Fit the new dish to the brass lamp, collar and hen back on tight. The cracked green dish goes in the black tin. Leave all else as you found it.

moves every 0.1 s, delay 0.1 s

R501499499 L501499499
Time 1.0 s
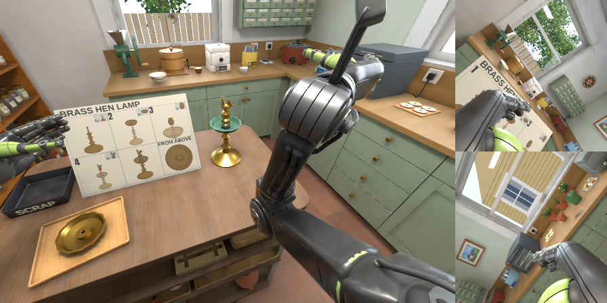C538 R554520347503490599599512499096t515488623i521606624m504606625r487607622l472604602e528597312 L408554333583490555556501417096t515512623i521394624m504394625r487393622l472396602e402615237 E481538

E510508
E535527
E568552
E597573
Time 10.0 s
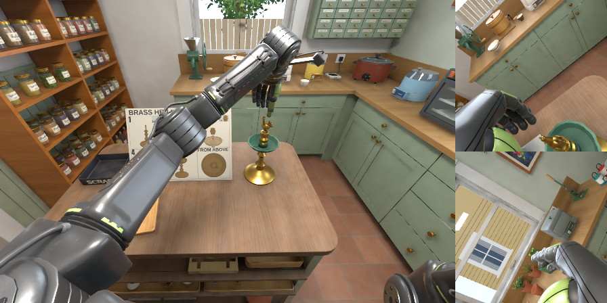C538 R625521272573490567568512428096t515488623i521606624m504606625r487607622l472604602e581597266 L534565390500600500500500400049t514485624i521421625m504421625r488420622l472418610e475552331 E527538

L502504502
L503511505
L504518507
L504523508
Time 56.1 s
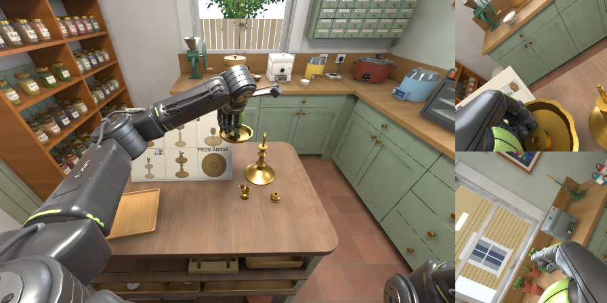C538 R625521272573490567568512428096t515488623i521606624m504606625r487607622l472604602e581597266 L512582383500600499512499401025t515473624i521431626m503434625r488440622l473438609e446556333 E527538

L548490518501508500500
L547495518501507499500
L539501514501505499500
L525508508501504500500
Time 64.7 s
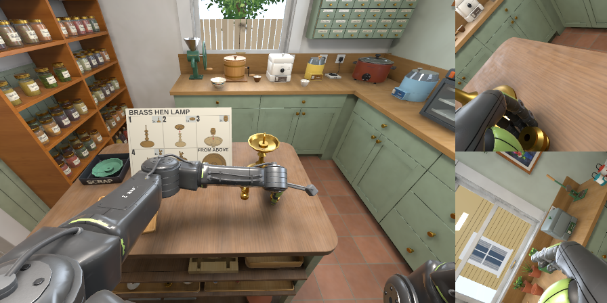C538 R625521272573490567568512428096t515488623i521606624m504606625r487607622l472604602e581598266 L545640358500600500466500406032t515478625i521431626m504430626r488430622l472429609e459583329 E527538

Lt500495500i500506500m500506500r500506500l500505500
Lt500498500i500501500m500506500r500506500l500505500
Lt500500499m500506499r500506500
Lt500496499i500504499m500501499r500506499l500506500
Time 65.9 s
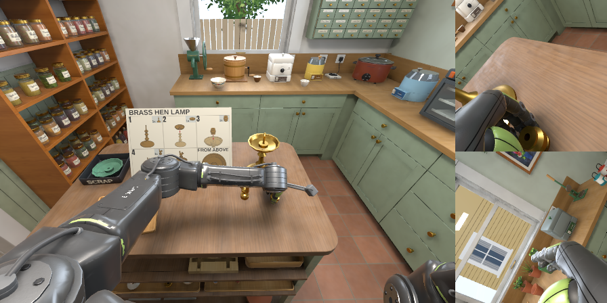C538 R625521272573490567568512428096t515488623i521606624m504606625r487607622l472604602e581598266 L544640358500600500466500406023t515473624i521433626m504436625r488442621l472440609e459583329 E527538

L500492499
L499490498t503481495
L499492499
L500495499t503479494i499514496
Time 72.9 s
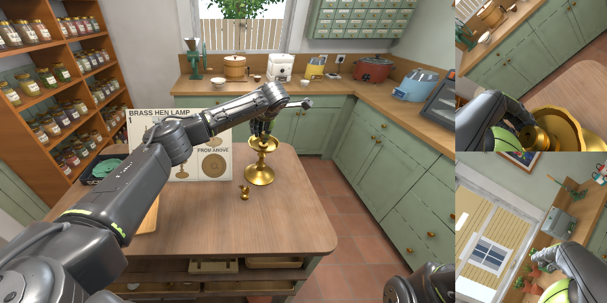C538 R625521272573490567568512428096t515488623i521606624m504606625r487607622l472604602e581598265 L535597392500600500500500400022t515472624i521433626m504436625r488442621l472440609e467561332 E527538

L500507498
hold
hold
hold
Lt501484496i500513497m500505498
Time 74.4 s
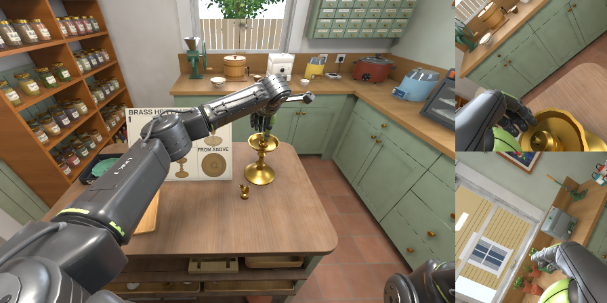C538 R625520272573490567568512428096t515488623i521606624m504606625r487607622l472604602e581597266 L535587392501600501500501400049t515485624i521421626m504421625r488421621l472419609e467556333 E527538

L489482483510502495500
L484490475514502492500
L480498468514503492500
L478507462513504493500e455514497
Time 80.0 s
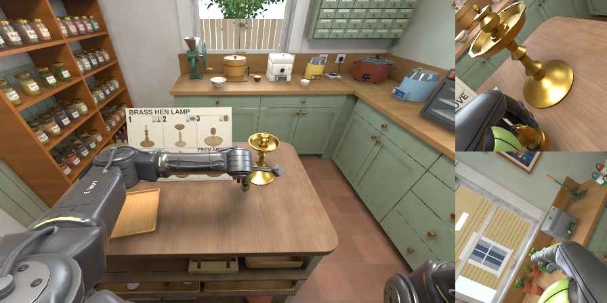C538 R625520272573490567568512428096t515488623i521606624m504606625r487607622l472604602e581597266 L517622361501600500482500402024t516472624i521432625m504434625r488438621l472437609e436573329 E527538

L503444503500496501500e509476507
L505444506500496501500e514475507
L507446510500496500500e516476506
L511449517500495500500e520478505
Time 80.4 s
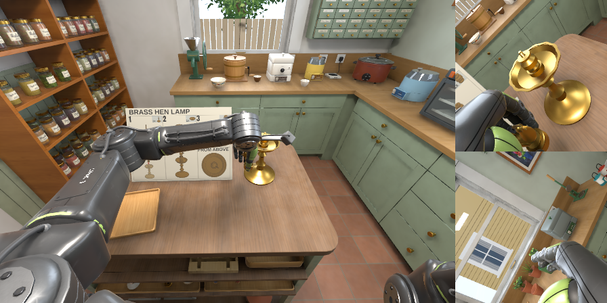C538 R625520272573490567568512428096t515488623i521606624m504606625r487607622l472604602e581597266 L519598365500600500488500401024t516472624i521432625m504434625r488438621l472437609e441563332 E527538

L514454524500495500500e527476505
L519464531500496500500
L523475538500496500500
L525486541501496500500
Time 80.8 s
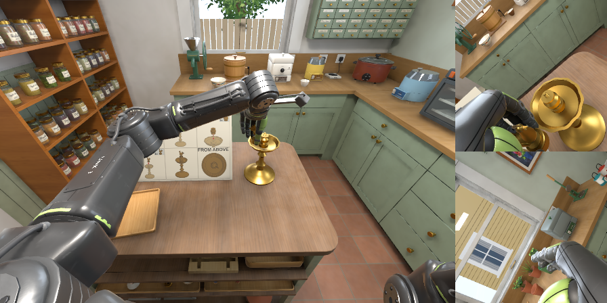C538 R625520272573490567568512428096t515488623i521606624m504606625r487607622l472604602e581597266 L527582379500600499495499400024t516472624i521432625m504434625r488438621l472437609e455554334 E527538

L523497539501496500500
L516507528
L509511516502499500500
L503507507
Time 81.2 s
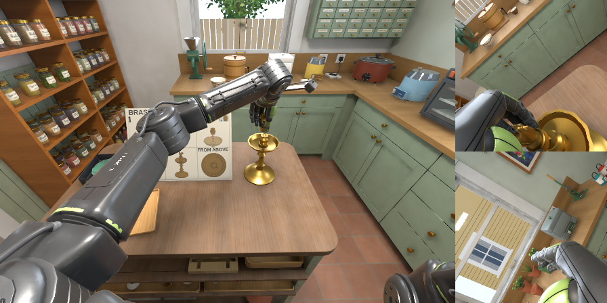C538 R625521272573491567568512428096t515488623i521606624m504606625r487607622l472604602e581597266 L534584392500600499499499400024t516472624i521432625m504434625r488438621l472437609e467553332 E527538

L500501501
hold
hold
L500500499500500499500
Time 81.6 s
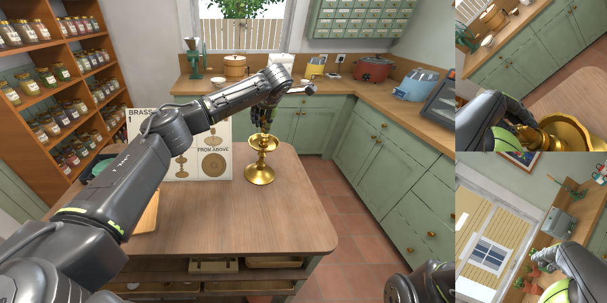C538 R625520272573490567568512428096t515488623i521606624m504606625r487607622l472604602e581597266 L535585392500600500499500400024t516472624i521432625m504434625r488438621l472437609e468553332 E527538

L500501499499500498500
L500501498
L499501498499499499500
L499501498499500499500
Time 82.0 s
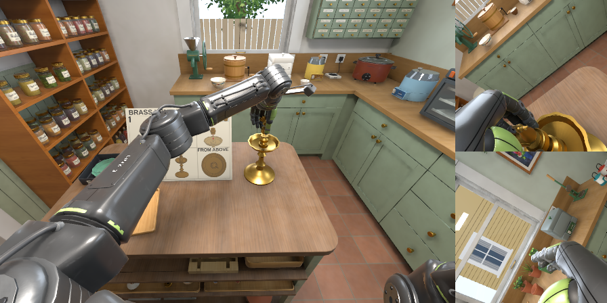C538 R625521272573490567568512428096t515488623i521606624m504606625r487607622l472604602e581597266 L535586392502600499500499400024t516472624i521432625m504434625r488438621l472437609e468554332 E527538

L500501498
L500502498
L500502499
L499502499
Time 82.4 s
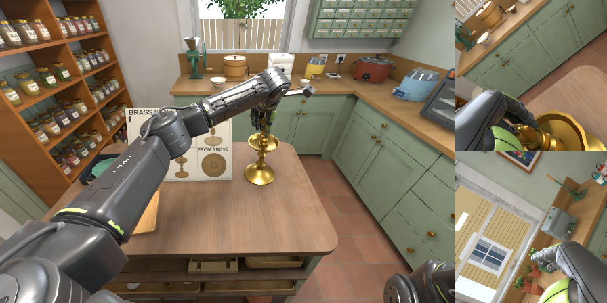C538 R625521272573490567568512428096t515488623i521606624m504606625r487607622l472604602e581597266 L535588392502600498499498400024t516472624i521432625m504434625r488438621l472437609e467555332 E527538

L500502498
L500501498
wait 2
Lt500491498i500505499m500504499
Lt500499500i500500501m500500501
L500499498t500502500i500498500m500498500r500498500l500498500
Lt500504500i500496500m500496500r500495500l500495500
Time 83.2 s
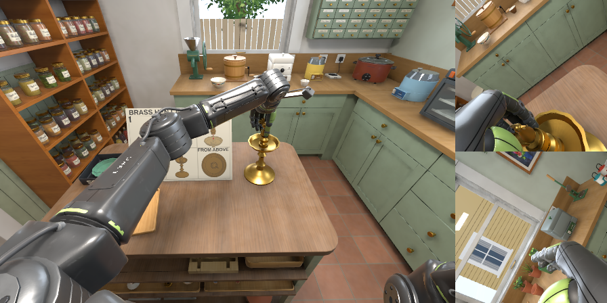C538 R625521272573490567568512428096t515488623i521606624m504606625r487607622l472604602e581597266 L535589392502600498499498400026t515473624i521431626m504434626r488438621l472437609e467556333 E527538

Lt500511500i500490499m500489499r500486500l500487501
L499498499t500512500i500488500m500486499l500485501
L495491501i500494500m500491500r500488500l500488500
L491482503501499501500m500497500l500494499
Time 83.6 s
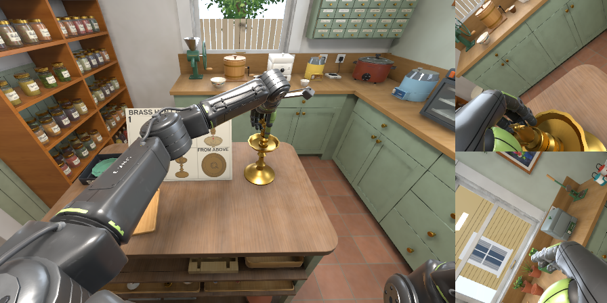C538 R625521272573490567568512428096t515488623i521606624m504606625r487607622l472604602e581597266 L535588392502600498499498400048t515484624i521420625m504421625r488425621l472422610e467555333 E527538

L489477504502499502500t500501500e500486500
L489476506i500501500e499486499
L487485518501500501500e504488499
L489495529e513493497
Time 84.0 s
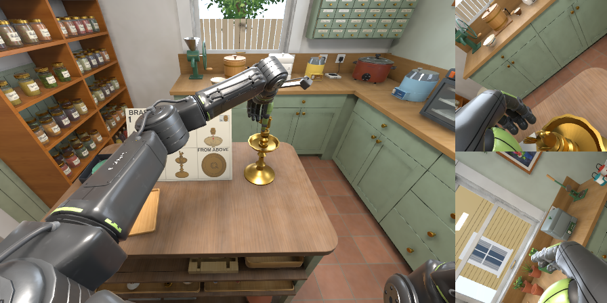C538 R625521272573490567568512428096t515488623i521606624m504606625r487607622l472604602e581597266 L530579396501600500500500400051t515486624i521420625m504420625r488420621l472419609e466550333 E527538

L500499527
L513500520500500500500
L520499514
L525499500501499500500
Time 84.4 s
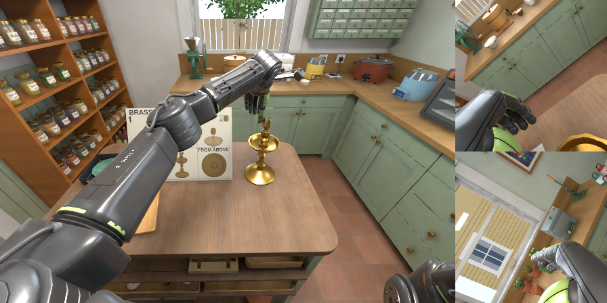C538 R625521272573490567568512428096t515488623i521606624m504606625r487607622l472604602e581598266 L532579407500600499500499400052t515487624i521420625m504420625r488420621l472418609e482546328 E527538

L529499486t501498500
L521499478
L507499475
L496499476t501502500
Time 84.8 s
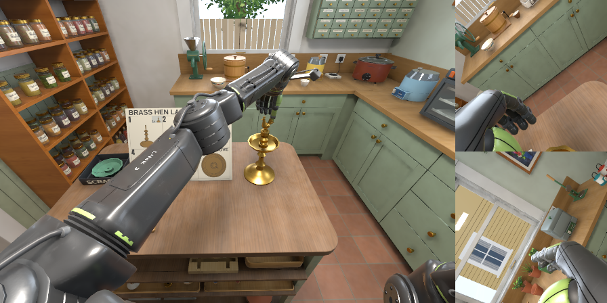C538 R625521272573490567568512428096t515488623i521606624m504606625r487607622l472604602e580598266 L541579404500600500501500400048t515484624i521420625m504420625r488420621l472418609e487546326 E527538

L488499479
L475499484500499500500t501503500
L467499495e466504509
L469499514t498503500e481499504
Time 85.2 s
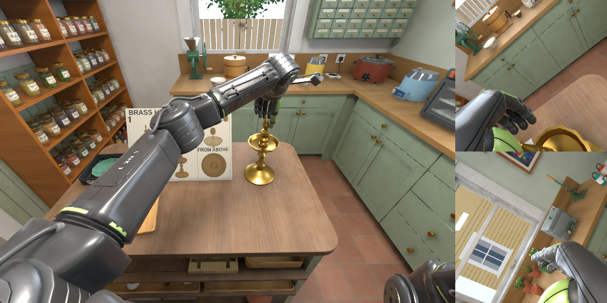C538 R625521272573490567568512428096t515488623i521606624m504606625r487607622l472604602e581598266 L534579395500600501502501400050t517485624i521421625m504420625r488420621l472418609e468550332 E527538

L481499526e502496499
L499500527499499500500
L513500523t498498500
L521500512
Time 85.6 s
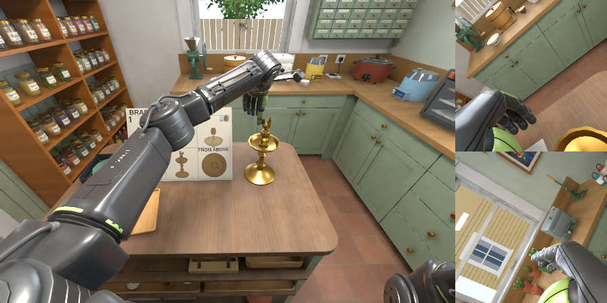C538 R625520272573490567568512428096t515488623i521606624m504606625r487607622l472604602e581598266 L530580405500600499503499400054t515489624i521421625m504420625r488420621l472418609e478547330 E527538

L527499500t500497501
L527498492t501497501
L518498485t503498501
L508498481
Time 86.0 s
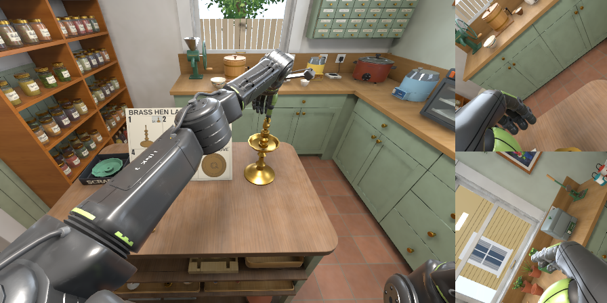C538 R625521272573490567568512428096t515488623i521606624m504606625r487607622l472604602e581597266 L540579406500600499503499400049t513484625i521421625m504420625r488420621l472418609e490545324 E527538

L500500480501499500500t503501500
L499500480
L489500480t501503499
L475498480e459505513
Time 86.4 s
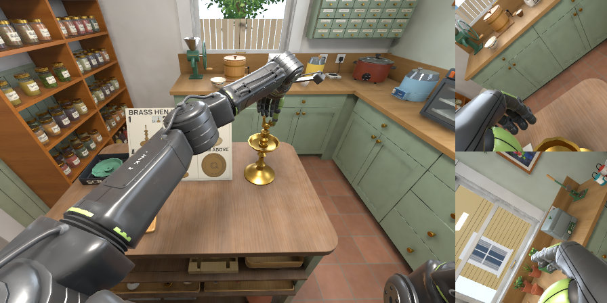C538 R625521272573490567568512428096t515488623i521606624m504606625r487607622l472604602e581597266 L541580399500600501503501400048t516483625i521421625m504420625r488420621l472418609e482548328 E527538

L467498494t499504499
L467499512499499500500
L481500526t498502500
L499500532t498500500
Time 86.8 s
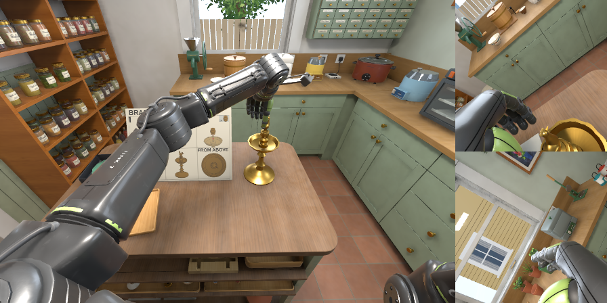C538 R625521272573490567568512428096t515488623i521606624m504606625r487607622l472604602e581598266 L529580399500600500504500400053t517488624i521421625m504420625r488420621l472418609e469549332 E527538

L512499524500500500500t498498500
L517499509t499497500
L519498501t500496500
L519499499
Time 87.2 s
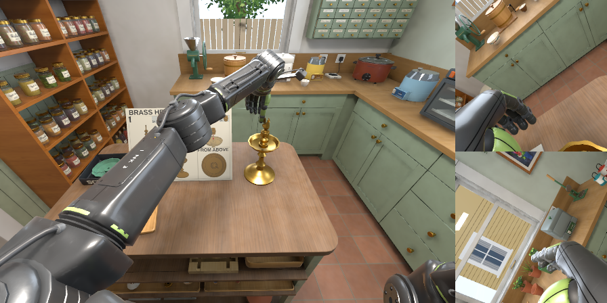C538 R625521272573491567568512428096t515488623i521606624m504606625r487607622l472604602e581598266 L533580408500600499504499400052t513488624i521421625m504420625r488420621l472418609e484546327 E527538

L516499494
L512498486501499500500t502499501
L508499482t503500501
L506500481
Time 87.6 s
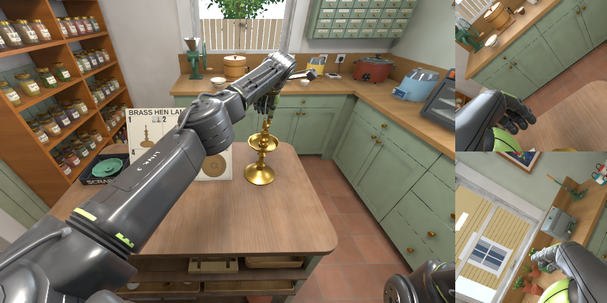C538 R625521272573490567568512428096t515488623i521606624m504606625r487607622l472604602e581598266 L539580406500600500505500400048t513484624i521421625m504420625r488420621l472418609e489545324 E527538

L501499480t502503500
L489499477
L478499478500499500500e459506513
L469499491t499503500
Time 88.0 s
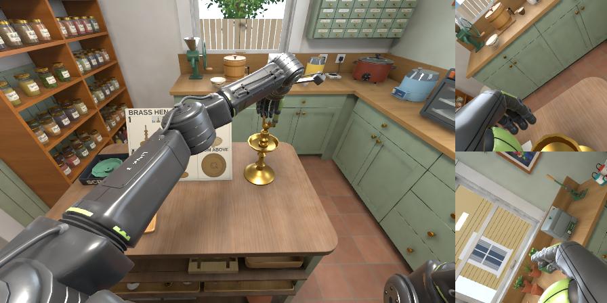C538 R625521272573490567568512428096t515488623i521606624m504606625r487607622l472604602e581598266 L540580397500600501505501400048t517484625i521421625m504420625r488420621l472418609e478549329 E527538

L466499508t498503500
L478500524t497502500
L495499532
L508499523t497499500
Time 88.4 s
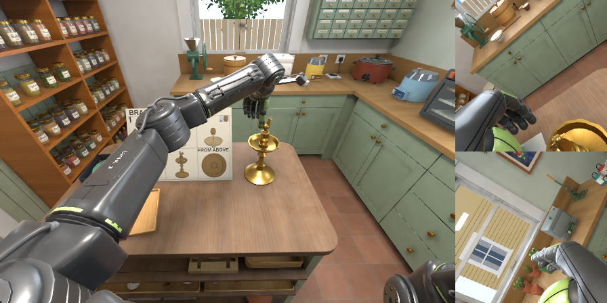C538 R625521272573490567568512428096t515488623i521606624m504606625r487607622l472604602e581598266 L528580402500600500506500400053t516489625i521421625m504420625r488420621l472418609e472549331 E527538

L514499510t499498500
L516498504501499500500t500497500
L516498504
L516499499t502497499
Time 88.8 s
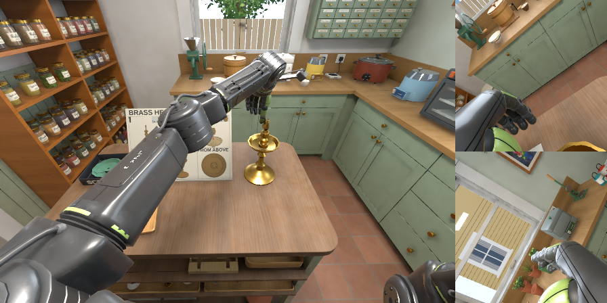C538 R625521272573490567568512428096t515488623i521606624m504606625r487607622l472604602e581598266 L534580408500600499507499400052t513487625i521421625m504420625r488420621l472418609e487545326 E527538

L517499487
L518499478
L508500475t502501500
L495499474500499500500t502502501
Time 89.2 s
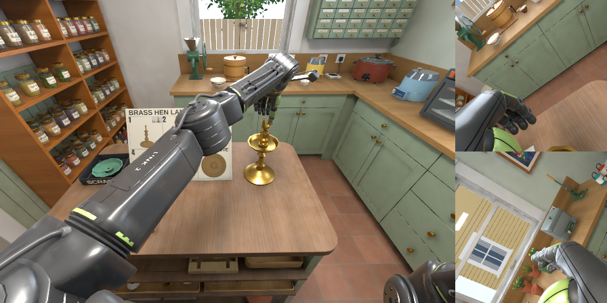C538 R625521272573490567568512428096t515488623i521606624m504606625r487607622l472604602e581598266 L541580403500600500507500400048t514483624i521421625m504420625r488420621l472418609e485547327 E527538

L485499475t502503501e464507513
L476499484e465503511
L467499496t499503500
L471499508t498503500
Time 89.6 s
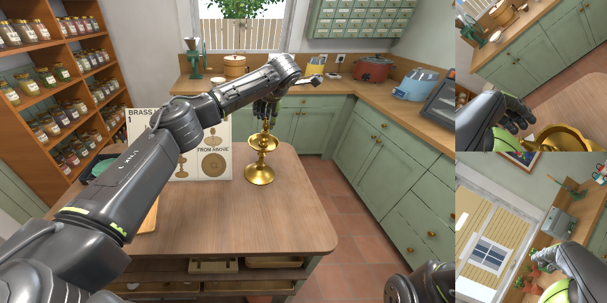C538 R625521272573490567568512428096t515488623i521606624m504606625r487607622l472604602e581598266 L534580395500600501508501400050t518485624i521421625m504420625r488420621l472418609e468550332 E527538

L483500516t497502500
L493499512500499500500t497500500
L499498504
Lt498498500
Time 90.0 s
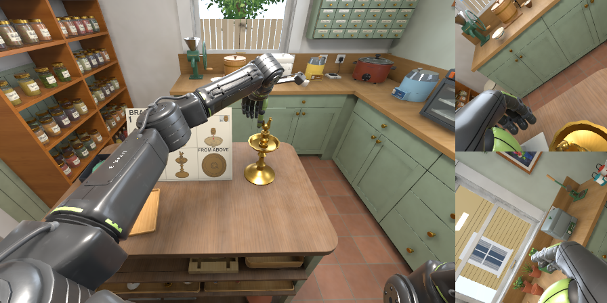C538 R625521272573490567568512428096t515488623i521606624m504606625r487607622l472604602e581598266 L527581400500600500509500400053t515488624i521421625m504420625r488420621l472418609e468550332 E527538

Lt499497500
hold
Lt500497500
Lt500497500
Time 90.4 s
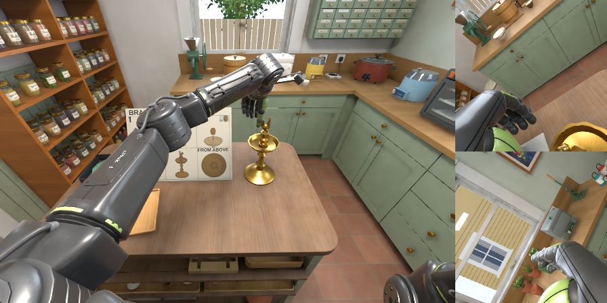C538 R625521272573490567568512428096t515488623i521606624m504606625r487607622l472604602e581598266 L527580400500600500509500400052t514487625i521421625m504420625r488420621l472418609e468550332 E527538

L499499500t500497500
hold
hold
Lt501497500
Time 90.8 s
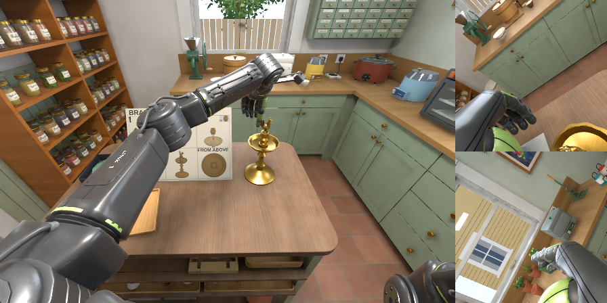C538 R625521272573490567568512428096t515488623i521606624m504606625r487607622l472604602e581598266 L527580400500600500509500400051t514486625i521421625m504420625r488420621l472418609e468550332 E527538

L500499498
L501502493
L504506487
L509511484t500501500
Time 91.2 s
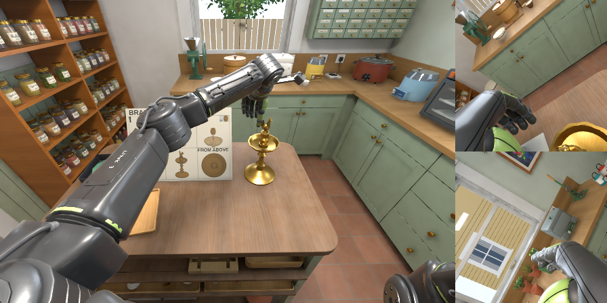C538 R625521272573490567568512428096t515488623i521606624m504606625r487607622l472604602e581598266 L528581399500600500509500400048t515484625i521421625m504420625r488420621l472418609e467551332 E527538

L514514483t500498500i500504500m500504500r500504500l500504500
L516516487t500495499i500503500m500501500
L514514493t500498500i500503500m500503500
L508509497t500494499i500503500
